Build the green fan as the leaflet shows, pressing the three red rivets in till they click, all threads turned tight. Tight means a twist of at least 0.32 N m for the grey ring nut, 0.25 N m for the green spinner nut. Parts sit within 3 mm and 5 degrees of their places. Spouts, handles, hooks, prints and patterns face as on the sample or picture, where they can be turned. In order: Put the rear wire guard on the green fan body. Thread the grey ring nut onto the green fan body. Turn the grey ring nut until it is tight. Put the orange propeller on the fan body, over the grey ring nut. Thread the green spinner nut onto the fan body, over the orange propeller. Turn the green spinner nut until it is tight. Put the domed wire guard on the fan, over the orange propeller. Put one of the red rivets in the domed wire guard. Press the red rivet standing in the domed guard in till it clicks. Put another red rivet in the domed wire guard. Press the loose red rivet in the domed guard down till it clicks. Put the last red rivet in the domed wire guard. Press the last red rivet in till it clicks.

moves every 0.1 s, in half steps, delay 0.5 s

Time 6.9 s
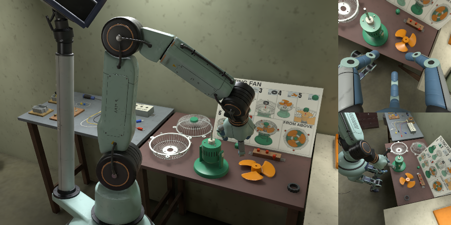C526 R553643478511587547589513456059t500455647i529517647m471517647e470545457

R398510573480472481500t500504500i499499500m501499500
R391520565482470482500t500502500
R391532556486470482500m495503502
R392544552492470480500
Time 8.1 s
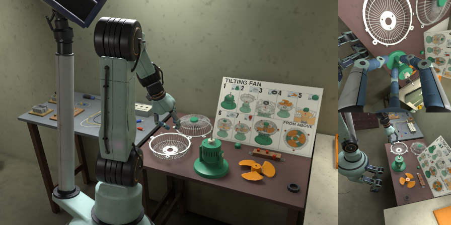C526 R495655528533593517592464516030t500477646i519511647m480512647e468544445

R482518509500494496500
hold
R501500498500500500500
R503500499
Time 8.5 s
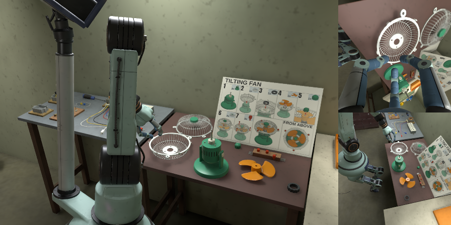C526 R479667537544587521581451532030t500477646i519511647m480512647e469547467

hold
R500504500
R500520500497500501500
R501538503
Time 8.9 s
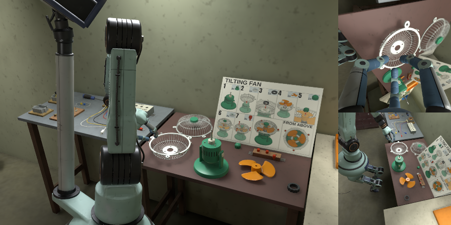C526 R473672540548585523576447536030t500477646i519511647m480512647e466550475

R501552503498498499500
R500556500498498499500
R500552500
R499544502
R500534500
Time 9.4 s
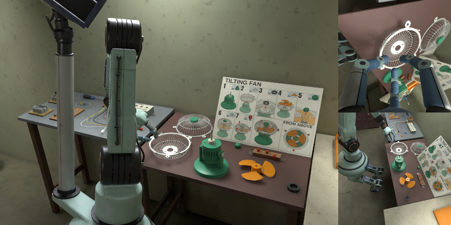C526 R474673540548585523577447537030t500477646i519511647m480512647e466550477

R500526500
R500514500
hold
hold
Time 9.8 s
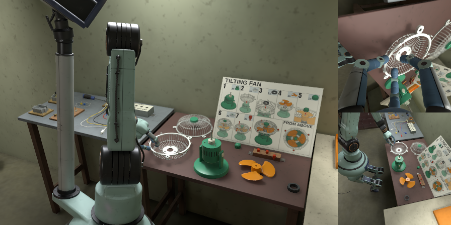C526 R474685540548585522576447538030t500477646i519511647m480512647e464555487

Rt500504501i495497500m505497500
hold
Rt500505500i495497500
Rt500506500i495497500m505497500
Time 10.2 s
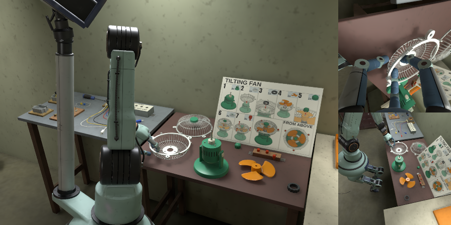C526 R474691540548585522576447538030t500477646i519511647m480512647e463558493

Rt500506500i495497500m505497500
Rt500506500i495497500m505497500
Rt500501499i494497499m505497499
Ri494496499m506496499
Ri494496499
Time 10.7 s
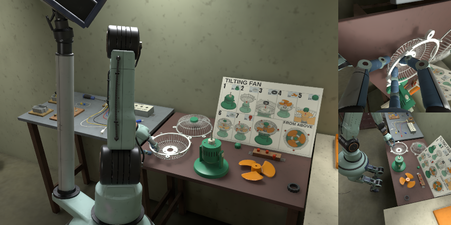C526 R474691540548585522576447538022t500480647i516509647m484510647e463558493

Ri495496499m505497499
Rm505497500
Rt500507497i491494494m509495495
Rt500520489i477486481m523486482
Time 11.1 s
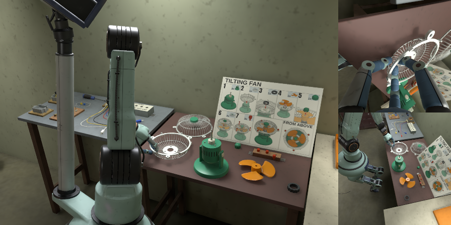C526 R474691540548585522576447538011t500485648i511507648m488507647e463558492

Rt500530480i465480465m533480465
R500496500t500531478i464480462m535480463
R500478500t500530479i465482464m534482465
R504456497t500529480
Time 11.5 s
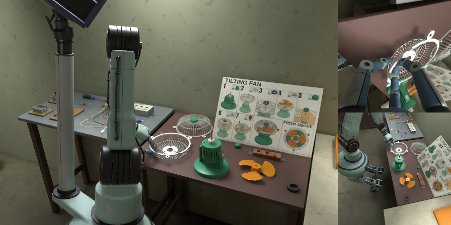C526 R474691540548585522576447538006t500484647i506504648m493505647e463558492

R512434493500504500500
R520420490500508500500
R528416489500512500500
R533418487499518502500
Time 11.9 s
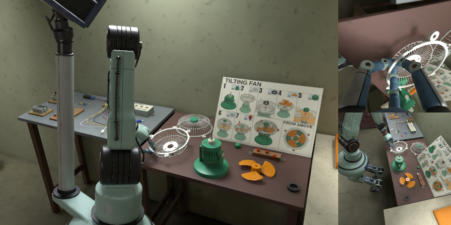C526 R474691540548585522576447538000t500487645i505500645m495501645e463558492

R536418486499522502500
R537422484500522500500
R540422482499524497500
R543424481499524497500
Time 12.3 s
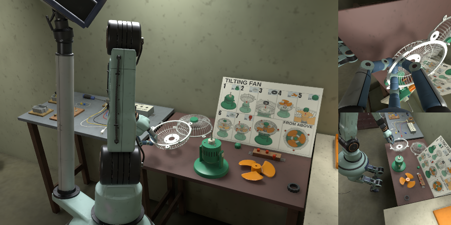C526 R476677539548585521578448536000t500488645i505501645m496501645e466551479

R546428478501524498500
R551432474499522497500
R556442467499522497500
R562450464499522497500
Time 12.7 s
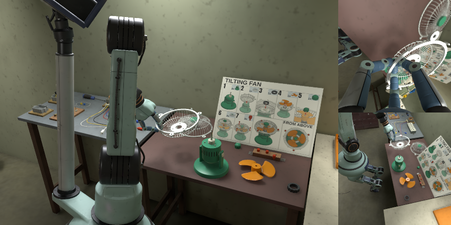C526 R484659536549586513583449524000t500488645i505501645m496501645e470546463

R567458459500522496500
R566466456500520496500
R555476460500514496500
R544482464
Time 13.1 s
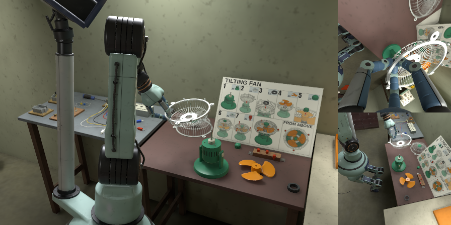C526 R494643531551586504586449509000t500488645i505501645m496501645e471545452

R526490479499502497500
hold
hold
hold
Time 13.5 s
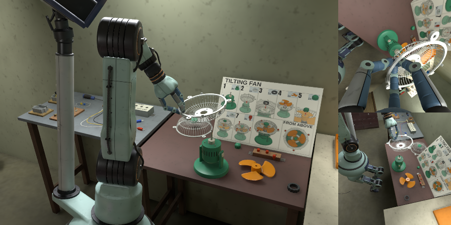C526 R508634522552586496585448496000t500488645i505501645m496501645e469544444

R500508496500500509500
R500522491500498518500
R501540489501496521500
R500558491501494521500
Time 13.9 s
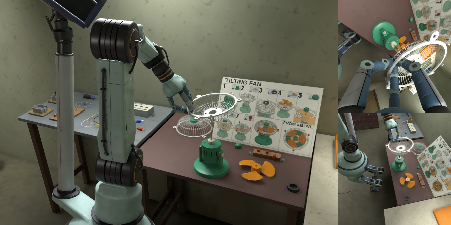C526 R515631517552585494585448493000t500488645i505501645m496501645e467544440

R500570496500496513500
R500572500500500504500
R499566502
R500558500500500500500
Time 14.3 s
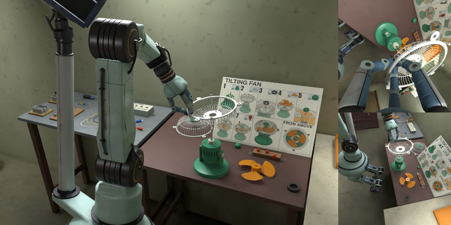C526 R515633516548588494587452493000t500488645i505501645m496501645e466544440

R500544500
R500528500
R500520500
R500516500
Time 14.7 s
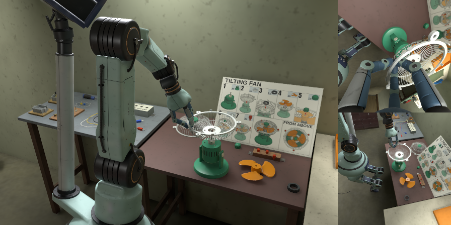C526 R514647515537593496593463495000t500488645i505501645m496501645e467544447

R500510500
hold
hold
Rt500528481i466482465m533482467
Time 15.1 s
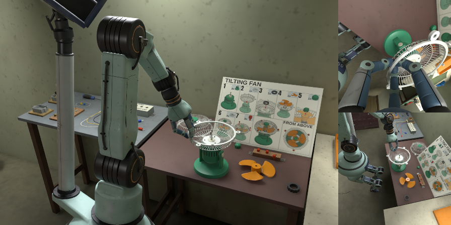C526 R514658515536593495593463495000t500488645i505501645m496501645e469545453

R500498500t500520487i475487477m523488478
Rt500503497i497500495m502500495
Rt500490501i514510501m486509501
Rt500488502i516510502m484509502
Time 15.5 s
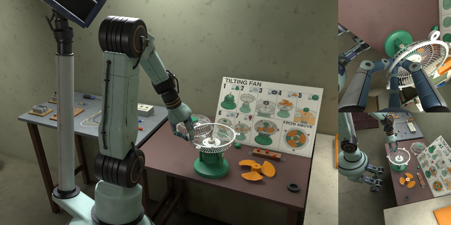C526 R514661515537593496593463495000t500488645i505501645m496501645e470545455

Rt500487503
Rt500494502i508505502m492504502
Rt500499500m497502501
R500494500t500496500i506504501m494504501
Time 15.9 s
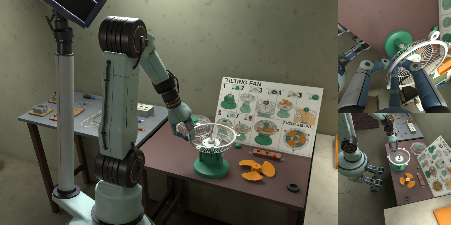C526 R514661515537593496593463495001t500487644i505502644m494503644e470545454

R499468497502498501500t500492499i509505500m491505500
R502440492503494499500t500492500m492505500
R523424476504480493500
R548424461502464487500
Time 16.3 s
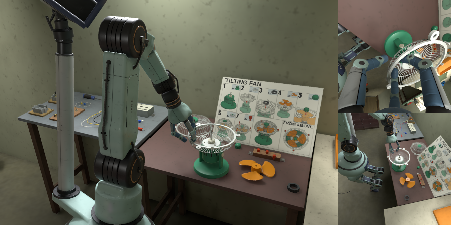C526 R514661515537593496593463495032t500474647i520511647m480511646e470545454

R575448456496452485500
R598474459491444482500
R607494463483442481500
R613506464477442478500
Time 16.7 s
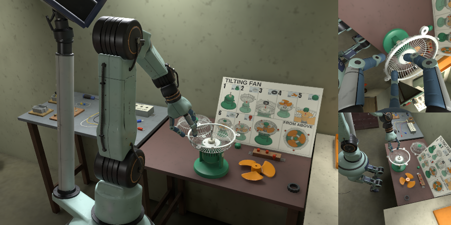C526 R515652514538593499593462499049t500467646i528516647m472516646e467544448

R611514465474444481500
R612522466469444485500
R612528466467446491500
R610536467464446496500
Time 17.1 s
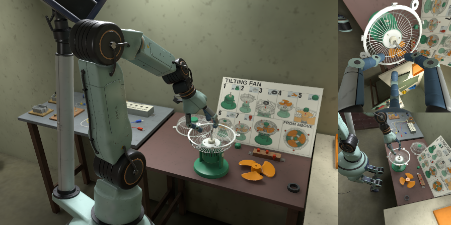C526 R534642505545589512582454534051t500467647i529517647m471517647e456543438

R605542467462446504500
R603550466461444512500
R601558467464442520500
R598564468467442526500
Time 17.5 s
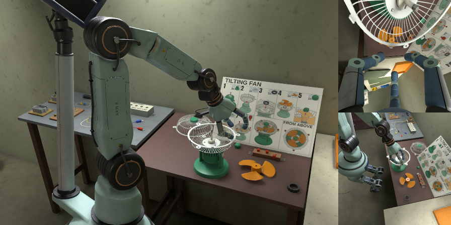C526 R558646498549586516554456572051t500467647i529517647m471517647e460544450

R592570467472440531500
R585574468477442533500
R575576470485454531500
R564576473490470526500
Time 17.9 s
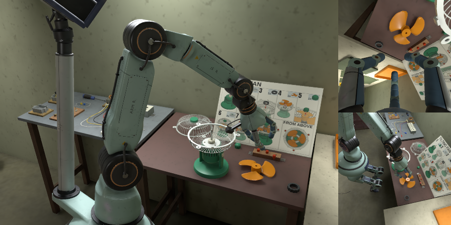C526 R581655491537592511518482597051t500467647i529517647m471517647e483549461

R549564477494484517500
R532546484498494508500
R516524490
R506508496
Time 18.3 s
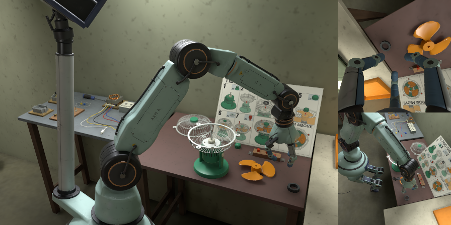C526 R599672483510600503476499597051t500467647i529517647m471517647e513565466

hold
hold
hold
R495510497499508502500
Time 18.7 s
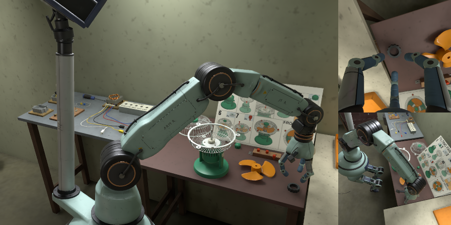C526 R608684479497600500466499594051t500467647i529517647m471517647e531583466

R489524495497514501500
R490538493498512499500
R495544496500508500500
R499540497
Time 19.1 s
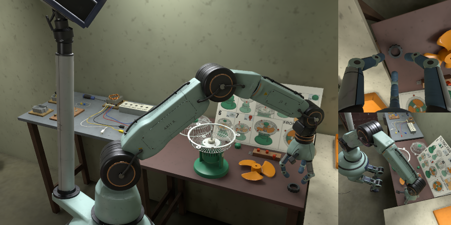C526 R609685478498600500466499594051t500467647i529517647m471517647e532583466

R500528500
R499514502
R500504500
hold
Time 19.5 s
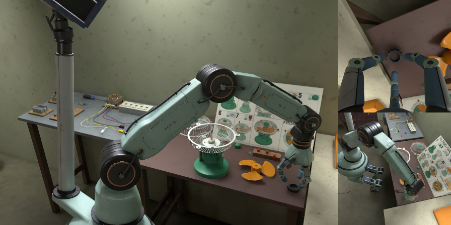C526 R607691477497600499474500596051t500467647i529517647m471517647e532584466

hold
Rt500505500i496498500m504498500
hold
Rt500505500i496498500m504498500
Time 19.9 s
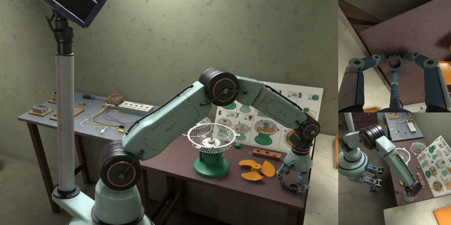C526 R607696477497600499474500597051t500467647i529517647m471517647e534587466

Rt500505500i496497500m504497500
Ri496498500m504497500
Rt500503499i496497499m504498499
Rt500506497i492495496m508496496
Rt500509496i489493495m511494495
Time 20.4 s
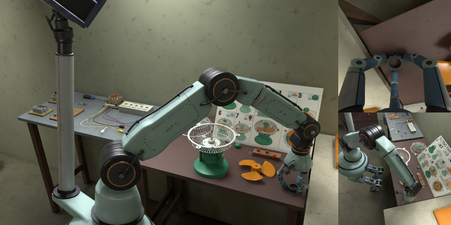C526 R607696477497600499474500597044t500471647i526515647m474515647e534587466

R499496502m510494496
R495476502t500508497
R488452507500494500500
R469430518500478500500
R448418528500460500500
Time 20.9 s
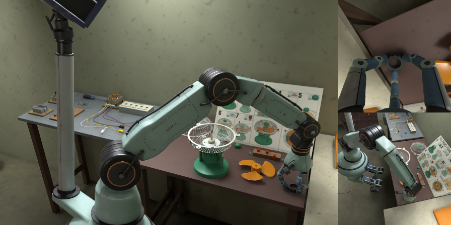C526 R607696477497600499474500597039t500473646i524514646m476514646e534587466

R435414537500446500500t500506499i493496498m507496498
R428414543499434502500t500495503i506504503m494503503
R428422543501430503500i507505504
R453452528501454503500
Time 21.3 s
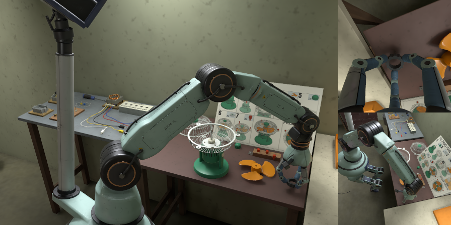C526 R606691478497600499473500596038t500474646i524514646m476514646e532584466

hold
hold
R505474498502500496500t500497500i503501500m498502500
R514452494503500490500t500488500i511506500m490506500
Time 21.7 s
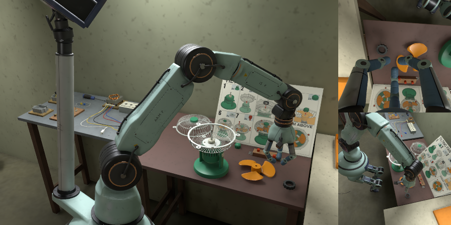C526 R591670487498600499433500574023t500479645i517509644m483510644e517569468

R538462481506502478500
R562494473509502473500
R564536473505502480500
R555574478
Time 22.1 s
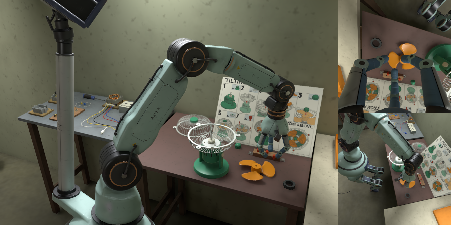C526 R587665489497600499424499564033t500475647i521513646m478512646e512564468

R540590486497502510500
R526586493496502522500
R515576496493502523500
R509560500494500517500
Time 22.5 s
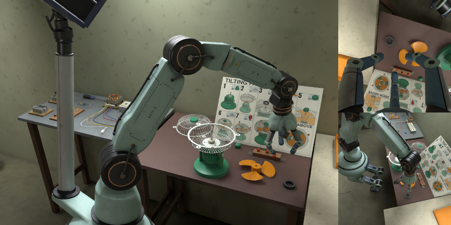C526 R597660485513599504425507565056t500464647i531518646m469518646e509562466

R504530502498500508500
R500508500
R499500497500500500500
hold
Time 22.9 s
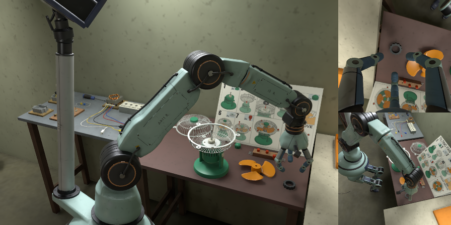C526 R604679482503600501425502566057t500464647i532519646m469518646e523574466

R500504500
R498518499
R499532497
R499540497
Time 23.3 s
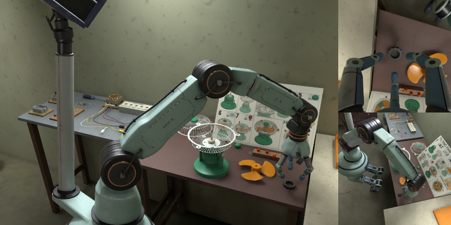C526 R605685482497600499425498566057t500464647i532519646m469518646e529581468

R498540499
R500530500
R500522500
R500512500
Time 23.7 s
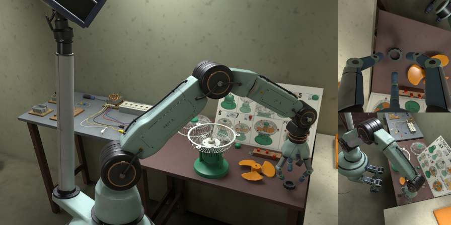C526 R605687482497600499425498566057t500464647i532519646m469518646e530582468

hold
hold
Rt500506500i495497500m504497500
Rt500501500i498499500m501499500
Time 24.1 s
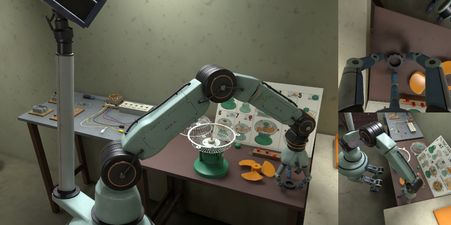C526 R604695481497600499425498566057t500464647i532519646m469518646e532585468

Rt500505499i494496499m506497499
Rt500505500i496498500m504498500
Rt500505500i496498500
Rt500504501i497498501m503498501
Rt500504500i496498500m503498500
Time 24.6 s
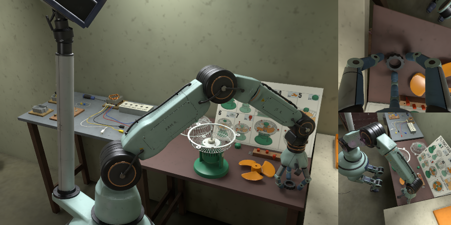C526 R604696482497600499425498566053t500466647i530518646m470517646e533586468

Ri496498500m504498500
Rt500503499i496498499m504498499
Rt500507497i491494496m509495496
Rt500511496i486492494m514492494
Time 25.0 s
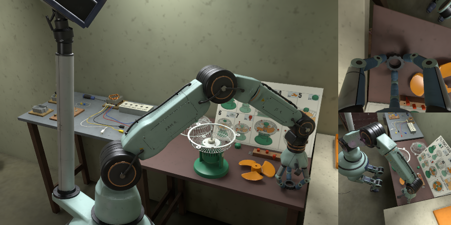C526 R604696481497600499425498566043t500471646i526515646m474515646e533586468

hold
R500496500
R495478502500498500500
R488454505500496500500
R472432515500486500500
